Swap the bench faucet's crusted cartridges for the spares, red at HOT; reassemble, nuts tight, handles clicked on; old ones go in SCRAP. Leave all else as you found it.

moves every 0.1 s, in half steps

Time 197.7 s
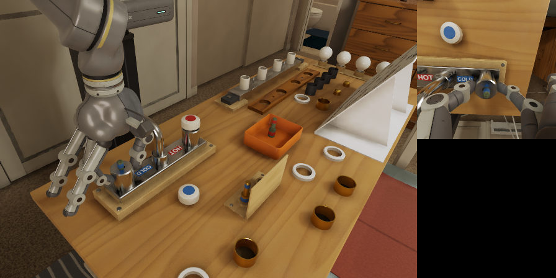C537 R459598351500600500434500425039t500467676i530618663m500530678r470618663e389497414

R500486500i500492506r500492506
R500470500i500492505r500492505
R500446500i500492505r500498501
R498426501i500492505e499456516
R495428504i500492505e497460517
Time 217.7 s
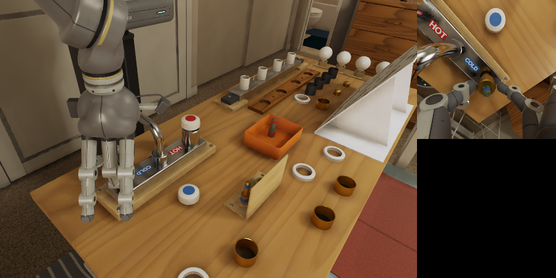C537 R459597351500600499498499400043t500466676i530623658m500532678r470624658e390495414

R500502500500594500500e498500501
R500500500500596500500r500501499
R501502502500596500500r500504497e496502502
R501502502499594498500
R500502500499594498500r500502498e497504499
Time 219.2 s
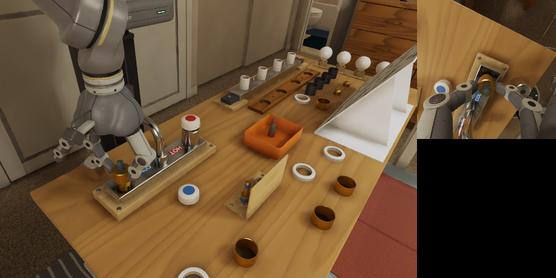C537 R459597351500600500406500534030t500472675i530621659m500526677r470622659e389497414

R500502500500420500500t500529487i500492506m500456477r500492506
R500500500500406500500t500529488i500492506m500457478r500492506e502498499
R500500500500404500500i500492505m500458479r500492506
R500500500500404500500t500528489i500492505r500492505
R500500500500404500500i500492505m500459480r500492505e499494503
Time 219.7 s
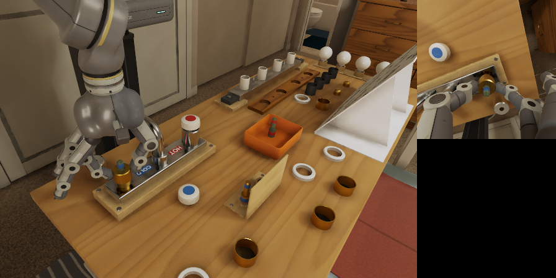C537 R459597351500600500413500451030t500472675i530609668m500526677r470610668e390495414

R500500500500404500500t500527489i500493504r500492505
R500500500500404500500i500493504r500492505e498498501
R500502500500404500500i500494504
R500502500500404500500i500495503
R500500500500404500500i500494503m500459481r500499500e503494501
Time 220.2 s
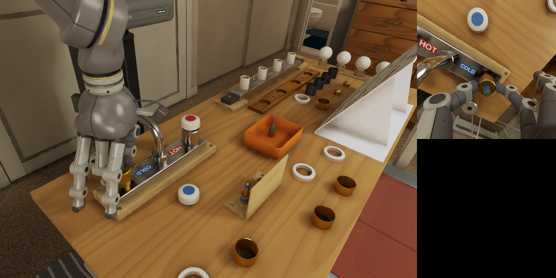C537 R459597351500600499488499401030t500473675i530599674m500526677r470600675e390495414

R500502500502406499500
R500502500500406500500r500499500e500500500
R503502501500404500500m500460481r500497501
R501502502501404502500r500496501e502500499
R501502502501404502500r500496501
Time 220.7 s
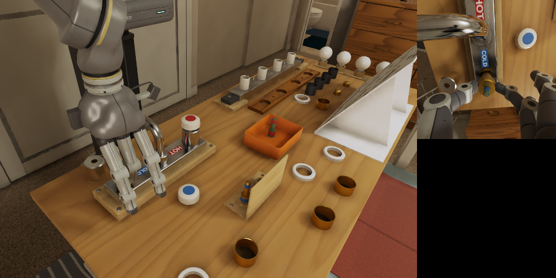C537 R459597351500600500572500431030t500473675i530595676m500526677r470596676e390495414

R501502502500404500500
R501502502500404500500e501494502
R501502502501408502500t500523492m500465485
R501502502501438502500t500510497m500485495
Rt500499500m500500501
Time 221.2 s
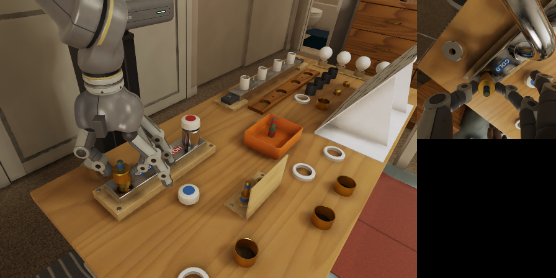C537 R459597351500600500600500506030t500472675i530595676m500526677r470594676e391493414

Rt500498500m500502500
R500502500500504500500t500498500m500503500e496506500
R500502500500534500500t500497500m500503500e496506500
R500502500500574500500i500502499m500503500r500502499
R500502500500592500500i500505498r500506497e500498500
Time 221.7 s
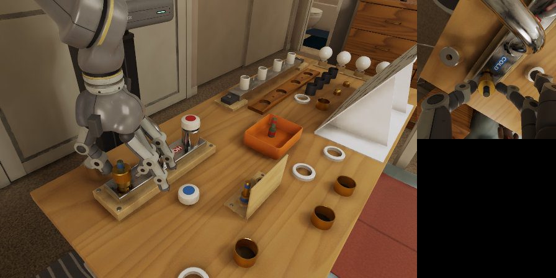C537 R459597351500600500598500480038t500468675i530595676m500530678r470594676e391494414

R500500500500596500500t500498500i500517491m500502500r500518491
R500502500500596500500i500520488r500518490e496502502
R500502500500596500500i500518488r500516490
R500502500500596500500t500499500i500513490m500501500r500514490e496502502
R500500500499594498500i500508493r500511492
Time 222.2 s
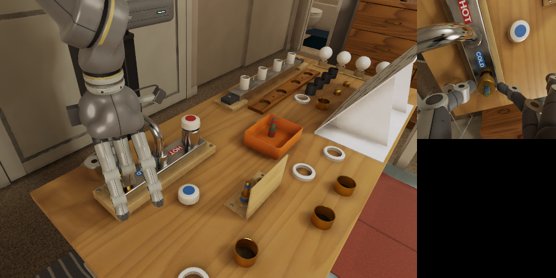C537 R459597351500600500542500409042t500466675i530619662m500532678r470618663e391495414

R498502501499596498500i500505496e496498502
R498502501500596500500r500502498e497504499
R500502500500594500500r500501499
R502502499500594500500
R503502501500596500500r500503497e498502501
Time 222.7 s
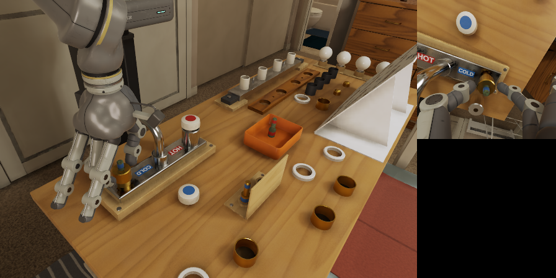C537 R459597351500600500452500412043t500466675i530624657m500532678r470622659e390495414

R501502502500596500500i500500499
R498502501500594500500e496500502
R500500500500594500500i500501499
R502502499500596500500t500503500m500496500r500502498e496502502
R502502499500596500500t500504500
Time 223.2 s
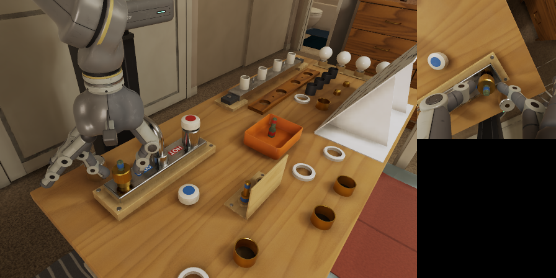C537 R459597351500600500401500486042t500466675i530625656m500532678r470622659e390496414

R500502500500594500500m500496500e494506501
R500502500498568501500t500504500m500496500r500503497
R498504501500530500500t500504500m500496500
R500502500500506500500t500499500m500499500
R500502500t500515495i500496504m500476491r500501499
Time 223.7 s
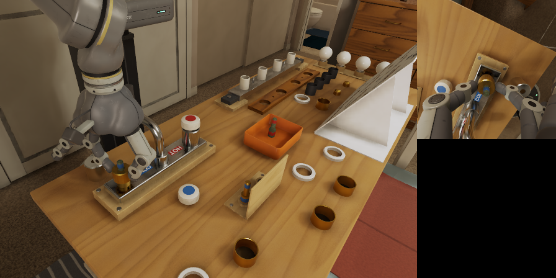C537 R459597351500600500407500536034t500470676i530625657m500528678r470621660e389497414

Rt500529488i500493506m500457478r500498502
R500500500500474500500t500535484i500493506m500450471r500494505
R500496500500436500500t500532485i500492506m500453474r500493506e501494502
R500494500500414500500t500532486i500492506m500454475r500492506
R500494500500406500500t500530487i500492506m500456477r500494504e503492501
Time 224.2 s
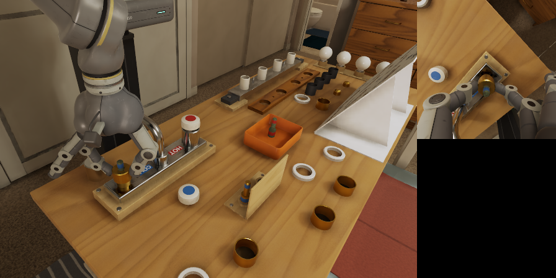C537 R459597351500600500400500495029t500472675i530615665m500525677r470613667e389496414

R500494500500404500500t500529488i500492505m500457478r500495503
R500494500499404498500i500492505r500495503
R500494500500404500500i500492505m500458479r500494503e499492503
R500494500500406500500t500528489i500492504r500494504
R500496500500404500500t500527489m500459479r500494503e501494502
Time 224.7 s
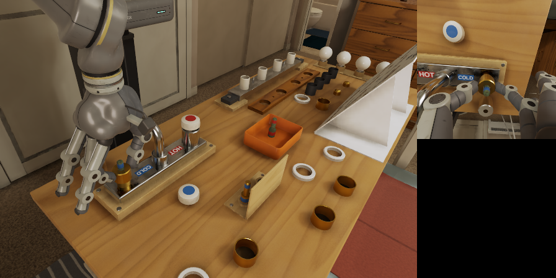C537 R459597351500600500444500417029t500472675i530602673m500525677r470604672e390495414

R500496500498404501500i500496502m500459480r500495502
R500496500500404500500i500495502m500460480r500498501e501494502
R500496500500404500500t500526490m500460481r500496501
R500496500500404500500e501492502
R501496502500404500500
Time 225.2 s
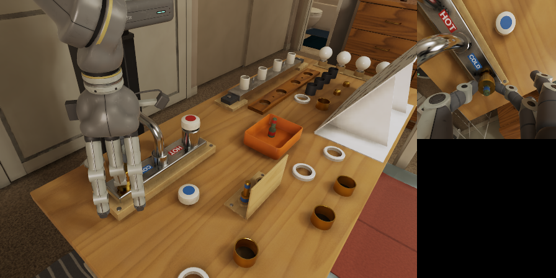C537 R459597351500600500534500406029t500472675i530595676m500525678r470597675e390494414

R501498502500404500500t500525490m500461481r500498501e499494503
R501498502498404501500
R501496502500406500500t500524491m500462482e499494503
R501498502500404500500
R500498500500404500500e499496503
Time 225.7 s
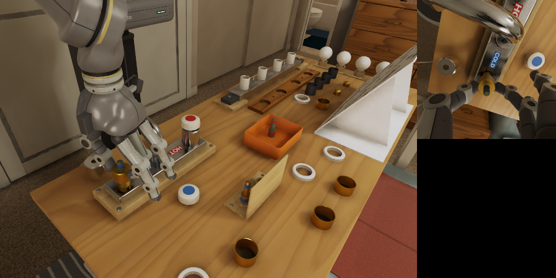C537 R459596351500600500596500471029t500472675i530595676m500525678r470595676e391494414

R501498502500420500500
R500502500500458500500
hold
hold
hold
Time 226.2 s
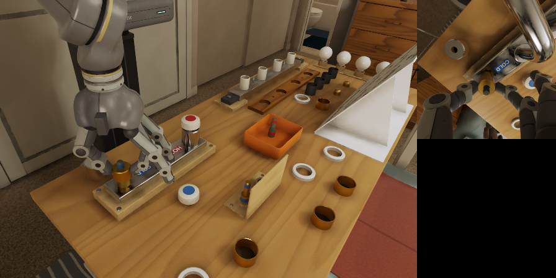C537 R459596351500600500600500508029t500472675i530595676m500525678r470595676e391493414

hold
hold
R501504502
hold
hold
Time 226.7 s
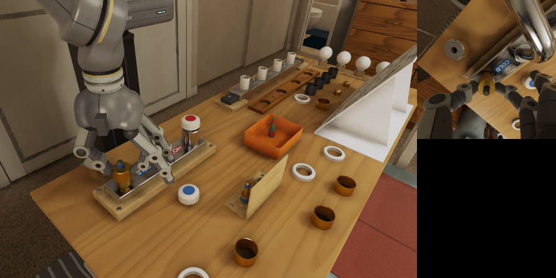C537 R459596351500600500600500508029t500472675i530595676m500525678r470595676e391493414

hold
R500488500
R500472500500502500500
R500454500500516500500e498474510
R500444500500534500500e498474510
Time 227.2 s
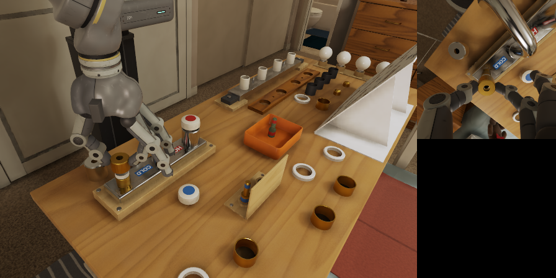C537 R459589351500600500600500499029t500473675i530595676m500525678r470595676e390490416

R508452494500548500500m500463483
R517468485500558500500
R531490472502572499500
R539506461502586499500e548518475
R541518460500592500500e549528472
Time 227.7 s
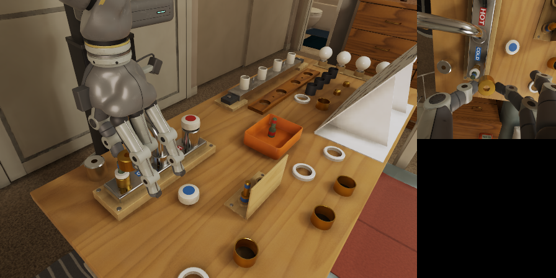C537 R466584344500600500576500435029t500473675i530595676m500526678r470595676e398489413

R538526464498594501500e546530475
R533532468498594501500e541530480
R529540473500592500500e538532482
R526546476499594498500e533536482
R523552478497594499500e525536488
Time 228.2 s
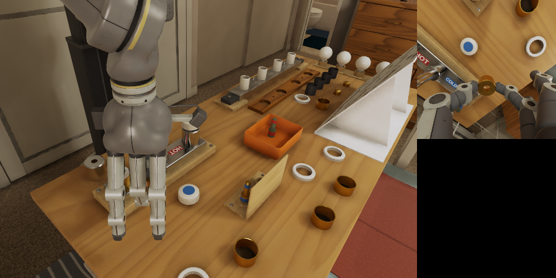C537 R475594336500600501495501400029t500473675i530595676m500526678r470595676e410499407

R514560484498594501500e523542487
R511566490498590501500
R506562495497570499500
R504550498497546499500
R500534500499524498500
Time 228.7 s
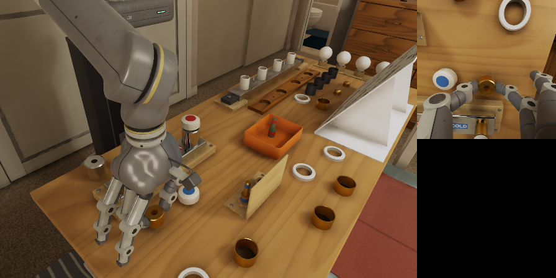C537 R477610334500600500435500424029t500473675i530595676m500526678r470595676e415509404

R500522500t500517494m500471488
R498512501t500506498m500490497
R498504501498498501500t500499500m500501500
Rt500498500m500502500
R500504500500498500500t500497500m500503500
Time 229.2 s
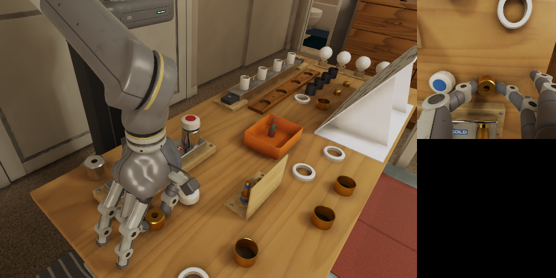C537 R477611334500600500434500425034t500470675i530595676m500528678r470595676e415510404

Rm500502500
hold
R500498500i500510495m500502500r500510495
R500490500t500499500i500519489r500519489
R498476501498500501500t500499501i500528482m500499500r500528482
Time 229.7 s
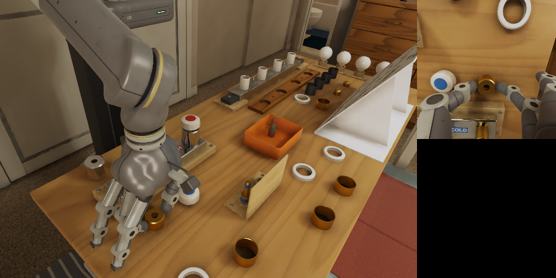C537 R477610334500600499435500424039t500468675i530608669m500531678r470608669e415510404

R497452504t500502500i500519487m500494499r500519487e491468504
R495432507499500503500t500500501i500511491m500499501r500511491e483460511
R480422523499500503500t500505499i500502498m500493498r500502498e467440518
R461424539t500500501i500504496m500502500r500505496e447428528
R447434550498500501500t500499500r500503497e434432534
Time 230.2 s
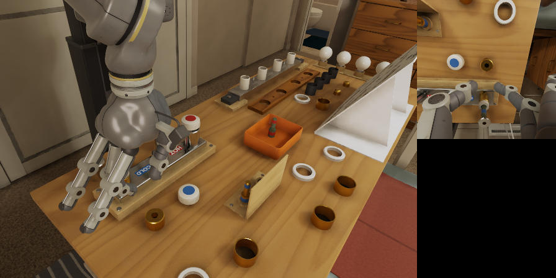C537 R471590340498600497435497424033t500470676i530621661m500526677r470623659e407496408

R442452555m500504501r500503497e432442538
R450472549501500502500i500503497e443458534
R459486540e458472527
R473498527e473484518
R483504515i500503497e485492510
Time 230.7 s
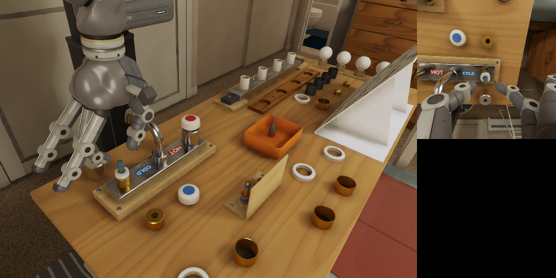C537 R459584351498600496435496424037t500468676i530620661m500529678r470624657e392486417

R493506508e495498503
Ri500503497
Ri500503497
Ri500506494
R500506500i500507494
R502518499
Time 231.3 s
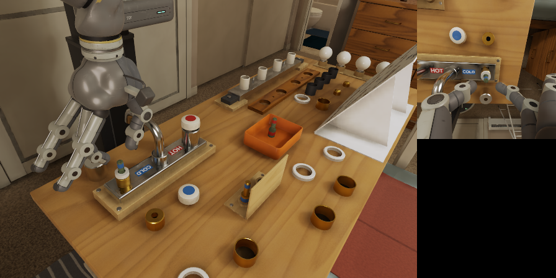C537 R459585351498600497435496424037t500468676i530619662m500529678r470624657e391486417

R502534499i500505496
R502550499i500502498
R500558500t500504500i500501499m500497500e498534487
R498548501t500511500m500489500
R500530500t500502499i500499500m500496499r500499501
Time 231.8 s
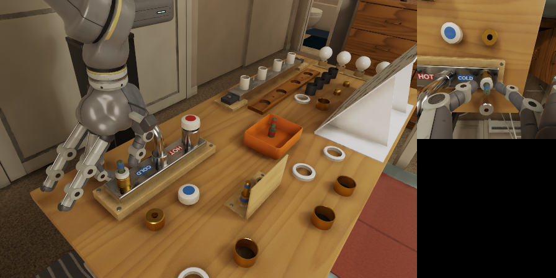C537 R459597351497600497435496424030t500472676i530624657m500525678r470624657e391493414

R500514500t500502500i500500499m500499500r500501500
Rt500501500i500501499m500498500
R500502500t500506499i500498502m500492498r500497503
Rt500509498i500495504m500486496r500493506
Rt500509497i500493506m500486495r500490508
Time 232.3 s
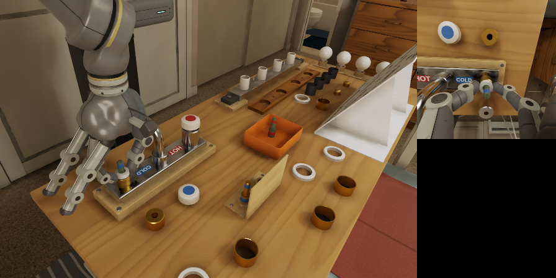C537 R459598351497600497435496424023t500475675i530622659m500521677r470622660e392494414

Rt500509497i500492506r500491507
Ri500492506r500492506
Ri500492506r500492505
R500498500i500492505r500492505
R500486500i500492505r500492505
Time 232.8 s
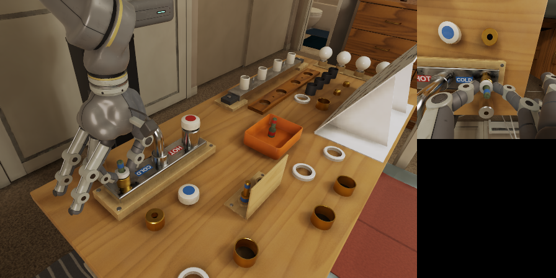C537 R459598351497600497435496424022t500475675i530610668m500521677r470608670e392493414

R501472502i500492505r500492504
R501456502i500492505r500494503
R502450499i500491504r500495502
R511458490i500493503r500495502e510484502
R524476475i500495502r500495502
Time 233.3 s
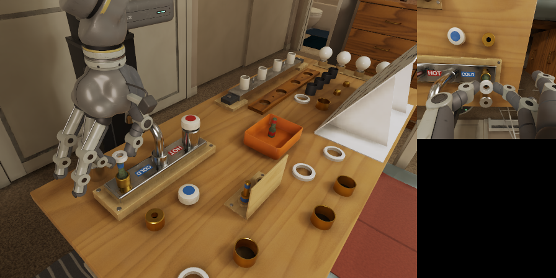C537 R460587351498600497435496424022t500476675i530597675m500521677r470598675e392487416

R544502454
R564522440
R562534441e576546463
R547540455e558544474
R524538473e535532485
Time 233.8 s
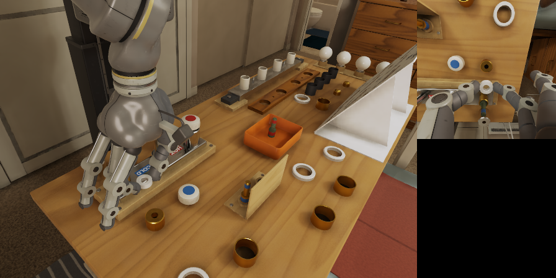C537 R474592337497600498435497424022t500476675i530595676m500521677r470595676e410497408

R512528488e516518492
R505514496e500506500
hold
hold
hold
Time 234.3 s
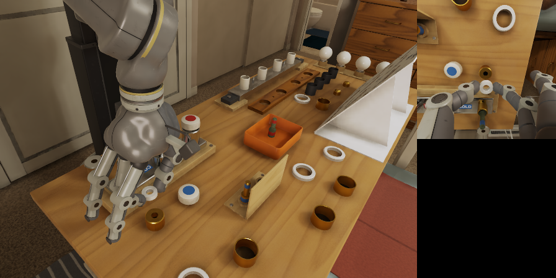C537 R476595335498600497435496424022t500476675i530595676m500521677r470595676e412500407

R500518500
R499536503
R499552503
R500554500
R500542500
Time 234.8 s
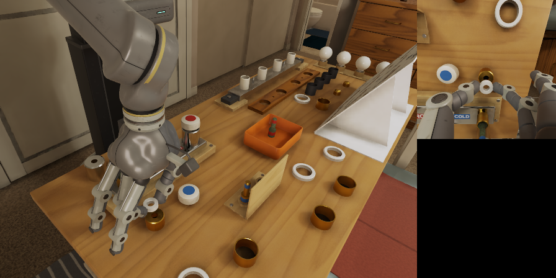C537 R476605335497600497435496424022t500476675i530595676m500521677r470595676e413505405

R500526500t500506498m500490497
R500512500t500502499m500496499e496508500
R500504500500498500500t500499500m500501500e496506500
Rt500498500m500502500
R500504500t500497500m500503500
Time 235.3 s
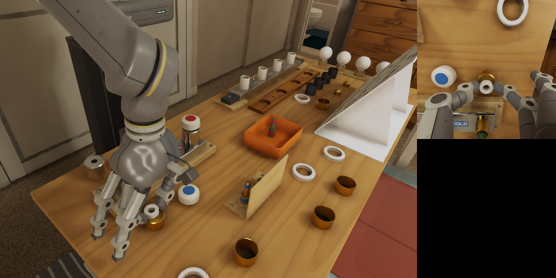C537 R475608335497600497435496424026t500474675i530595676m500523678r470595676e413507405

hold
R500502500t500498500
R500498500498500501500
R500486500i500510495m500501500r500510495
R499470503496500502500t500503500i500530481m500497500r500530481
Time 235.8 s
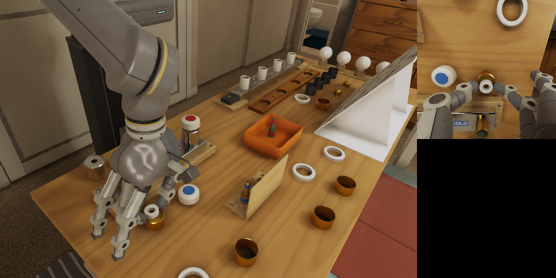C537 R475607335497600496435495424030t500471675i530597675m500525678r470597675e413506405

R494442510497500504500t500501500i500527483r500527483
R483420519497500504500t500504499i500512491m500492498r500512491e474438519
R461420539497500504500t500499500i500505495m500500501r500505495e448430530
R442434555497502504500t500503500i500501499m500496499r500501499e432428539
R443454557497500504500t500501501i500504497m500502501r500504497e435440540
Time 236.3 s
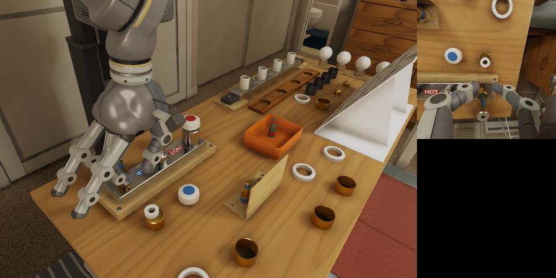C537 R467588343494599492435490425024t500474675i530623659m500521678r470622659e402489412

R451476550499500503500t500501500i500501499m500497499r500501499
R467494534t500505499i500495504m500493498r500495504
R480504519t500501501i500501499m500502501r500501499
R493506508t500500501
hold
